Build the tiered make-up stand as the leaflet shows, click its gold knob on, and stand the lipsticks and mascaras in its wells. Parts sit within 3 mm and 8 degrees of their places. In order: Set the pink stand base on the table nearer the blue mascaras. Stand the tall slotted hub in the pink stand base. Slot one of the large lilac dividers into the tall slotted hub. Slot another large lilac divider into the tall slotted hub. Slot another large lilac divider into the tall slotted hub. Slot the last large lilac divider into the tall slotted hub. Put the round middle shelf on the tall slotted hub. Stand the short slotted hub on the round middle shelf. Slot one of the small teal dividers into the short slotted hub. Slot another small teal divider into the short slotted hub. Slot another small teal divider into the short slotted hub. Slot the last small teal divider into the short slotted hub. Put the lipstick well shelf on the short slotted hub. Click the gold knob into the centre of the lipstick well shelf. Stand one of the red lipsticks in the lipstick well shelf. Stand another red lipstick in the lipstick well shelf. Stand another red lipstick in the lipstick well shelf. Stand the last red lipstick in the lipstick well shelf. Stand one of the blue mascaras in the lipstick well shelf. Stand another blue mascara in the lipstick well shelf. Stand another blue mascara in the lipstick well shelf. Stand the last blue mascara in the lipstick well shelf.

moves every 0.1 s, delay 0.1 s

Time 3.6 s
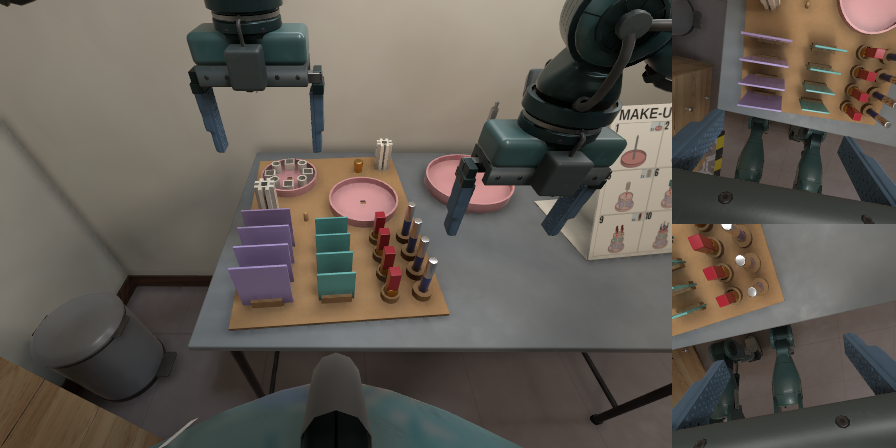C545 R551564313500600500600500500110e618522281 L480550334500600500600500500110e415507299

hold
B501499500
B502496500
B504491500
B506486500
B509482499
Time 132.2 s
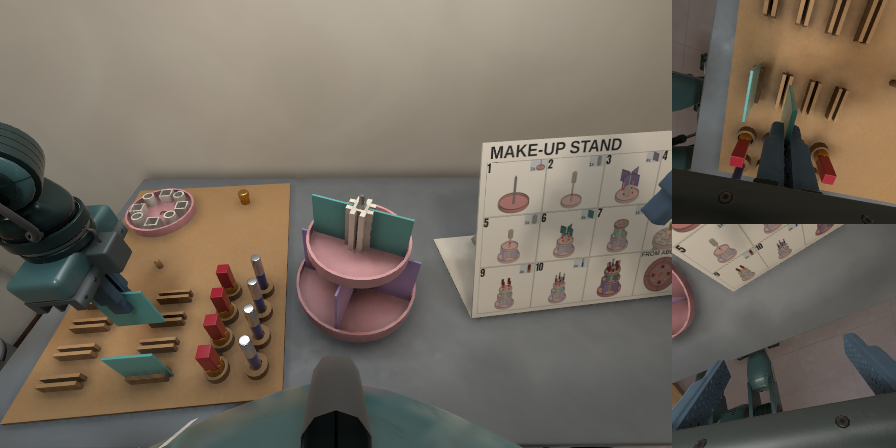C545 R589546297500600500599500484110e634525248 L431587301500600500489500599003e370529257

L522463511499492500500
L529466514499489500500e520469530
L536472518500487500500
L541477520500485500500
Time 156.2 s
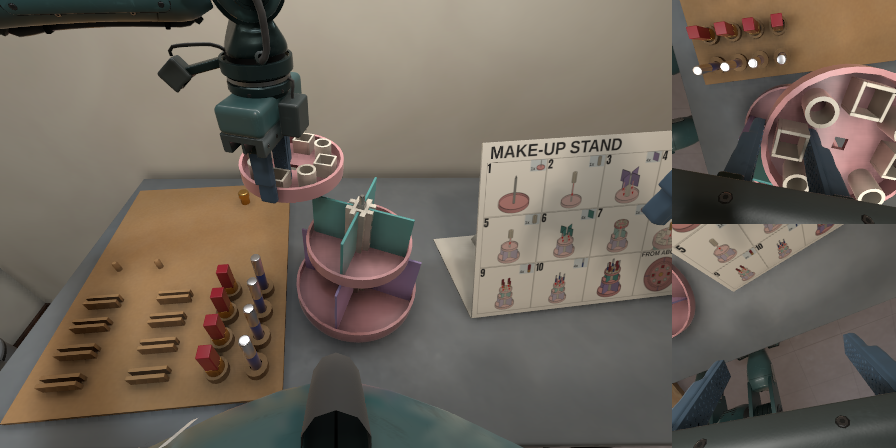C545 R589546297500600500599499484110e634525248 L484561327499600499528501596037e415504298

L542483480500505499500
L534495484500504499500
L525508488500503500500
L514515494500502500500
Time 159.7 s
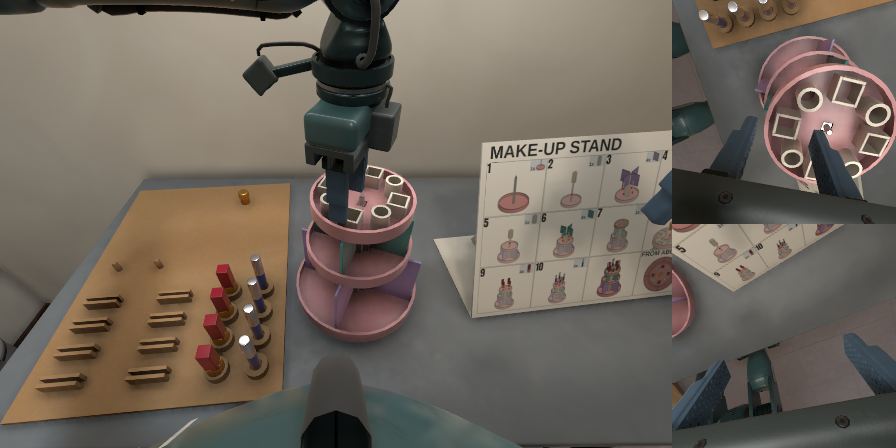C545 R589546297500600500599500484110e634525248 L504558319499600500538500593051e432501301

L473501532502511504497
L469514537502512504500
L467521539503513504500
L467523541503513504500
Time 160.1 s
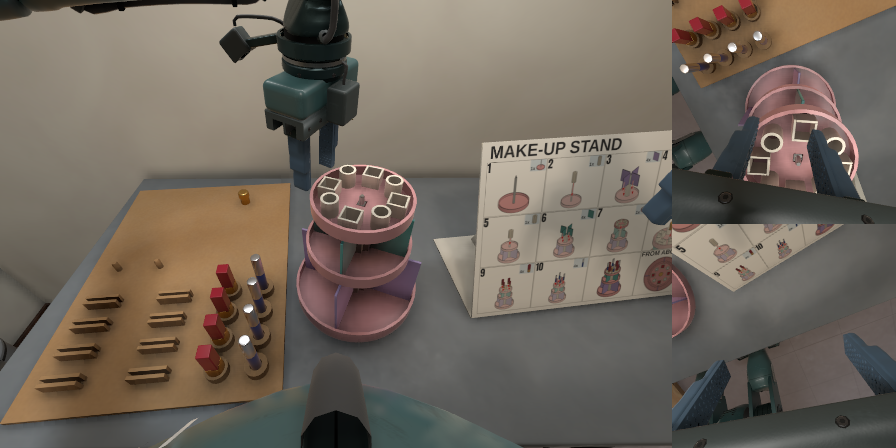C545 R589546297500600500599500484110e634525248 L492559333494600503552501585048e427503301

L467522541503513504500
L467522540503513504500e490512502
L467522540504513504497
L468521540504513504500
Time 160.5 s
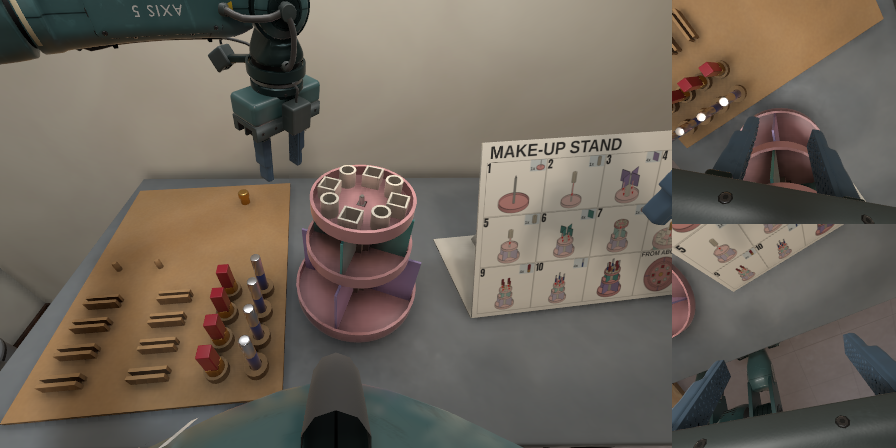C545 R589546297500600500599500484110e634525248 L478569350490599508568501574048e422510303

L468522540504513503496
L467522541505513503500
L467522540505513503500
L468521540505513503500
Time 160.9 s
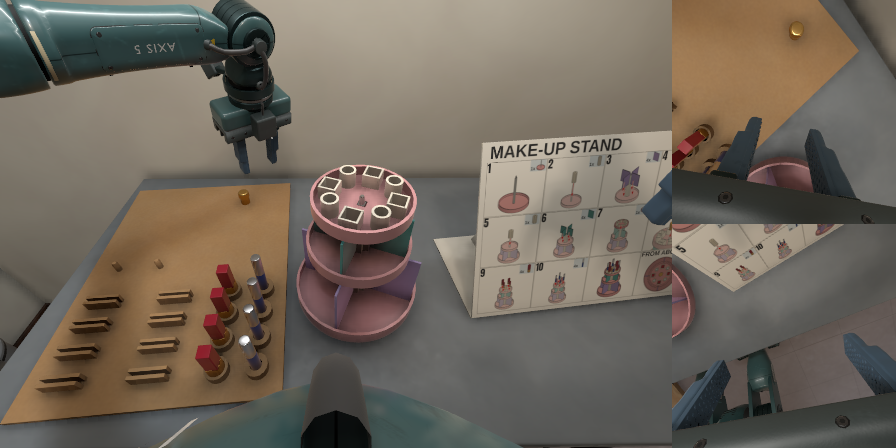C545 R589546297500600500599500484110e634525248 L464578367487598516580501559044e419517304

L468522541505513503500
L469523541505513503500
L473526536504512502497
L478530530504510501500
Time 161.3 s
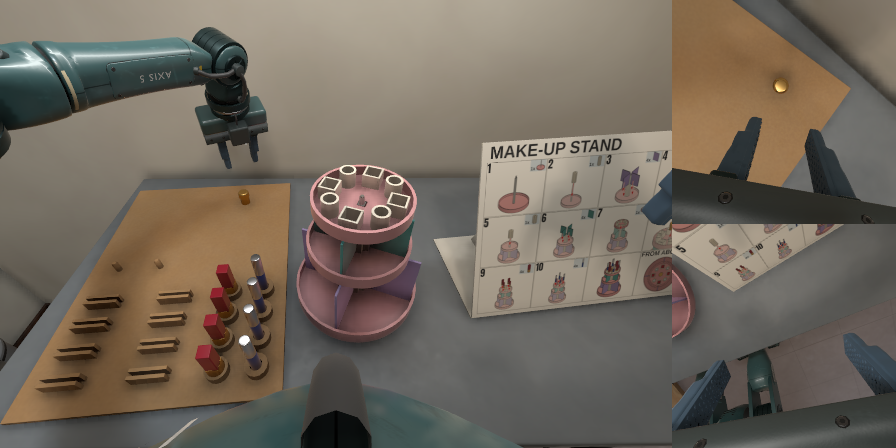C545 R589546297500600500599500484110e634525248 L450588384487596524590501543043e419525306

L484535522503507501500
L491537513502505501500
L497534507
L500525503
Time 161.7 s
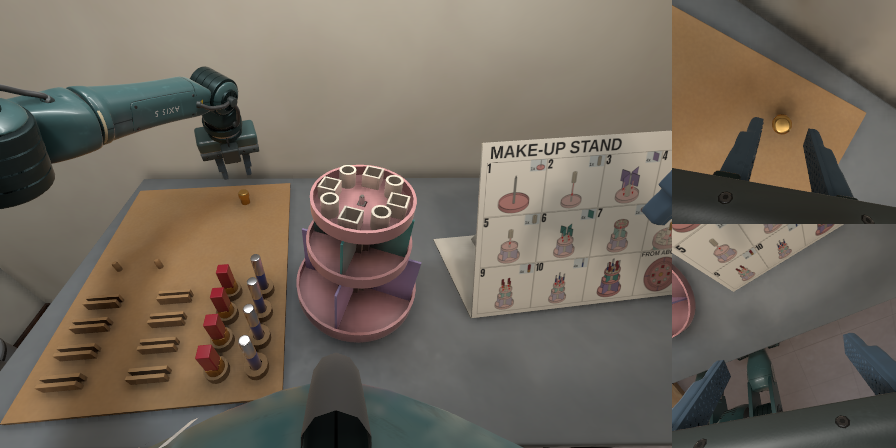C545 R589546297500600500599500484110e634525248 L443603392488595528594501534041e421535308

L501515501
hold
L500502500
hold
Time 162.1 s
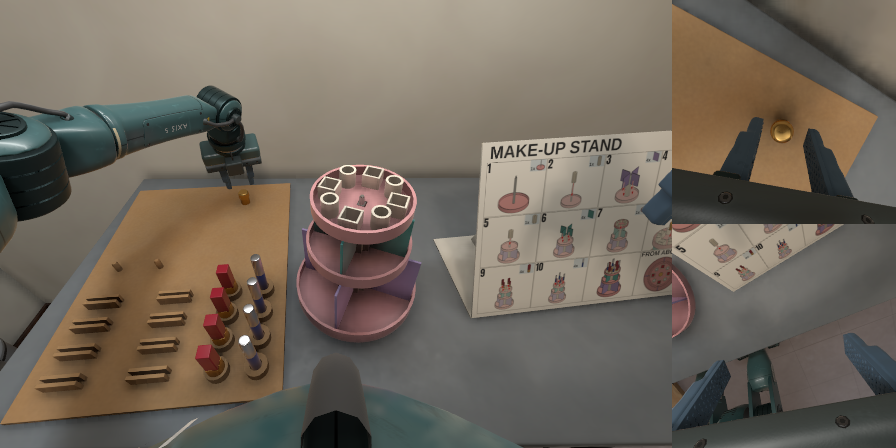C545 R589546297500600500599500484110e634525248 L444609392489595528594501534041e423540309

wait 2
L500507500
L500514500
L500519500
L501520500
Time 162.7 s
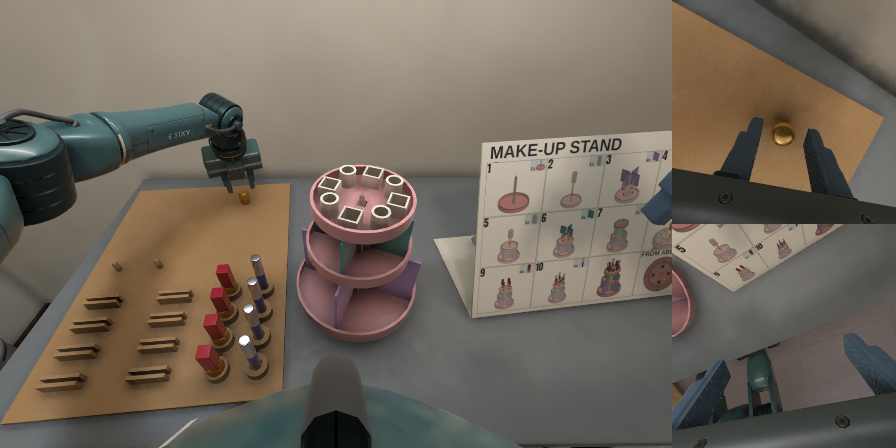C545 R589546297500600500599500484110e634525248 L444613393489595528594501534041e423541309

L501517500
L500512500
L500506500
hold
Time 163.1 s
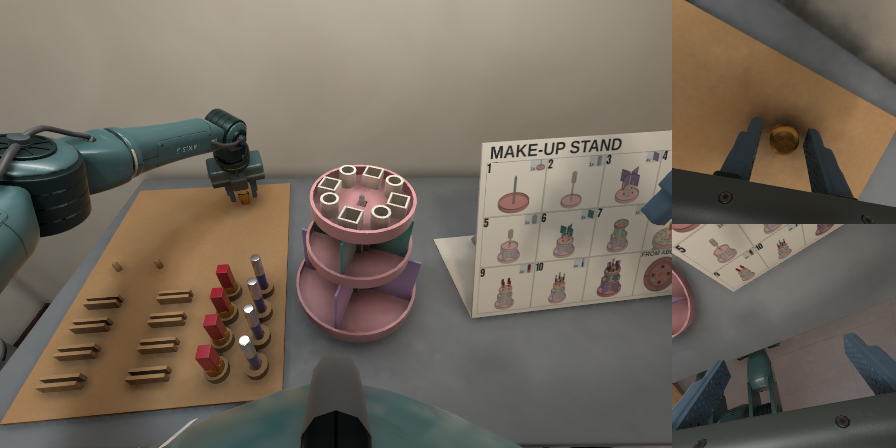C545 R589546297500600500599500484110e634525248 L444619392489595528594501534041e425545309

hold
L500500500501500500460
hold
hold
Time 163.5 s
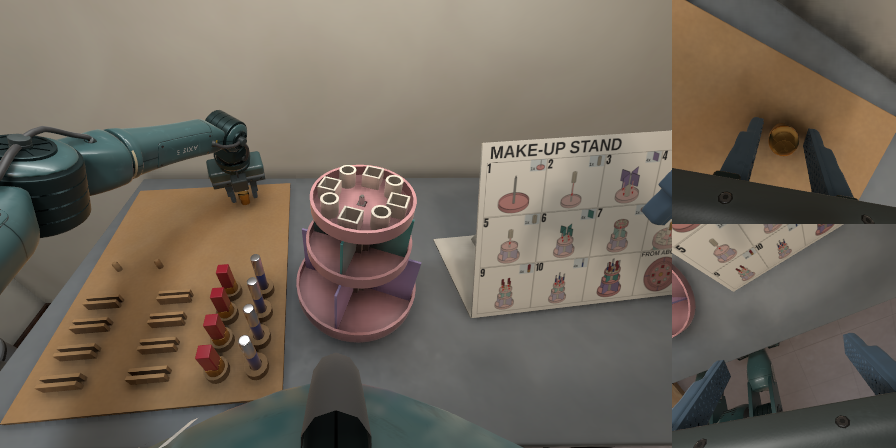C545 R589546297500600500599500484110e634525248 L444619392489595529594501534036e425545309

hold
hold
hold
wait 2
L500489500
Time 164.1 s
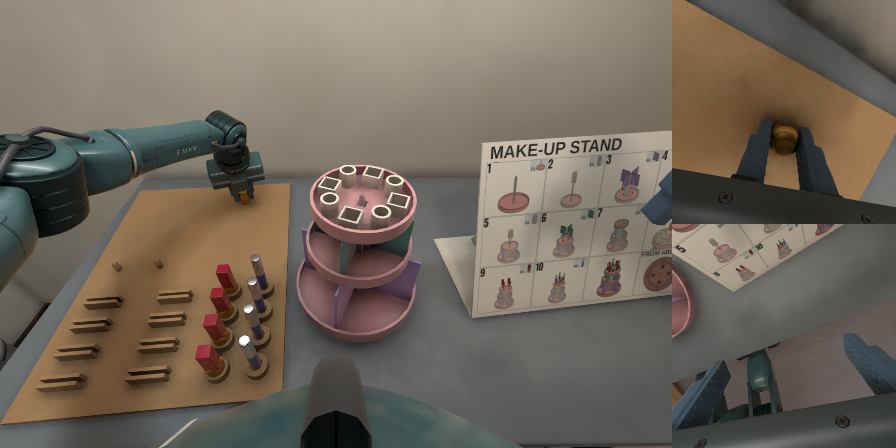C545 R589546297500600500599500484110e634525248 L444619392489595529594501534024e425545309

L500478500
L501468499
L503464497
L505460494
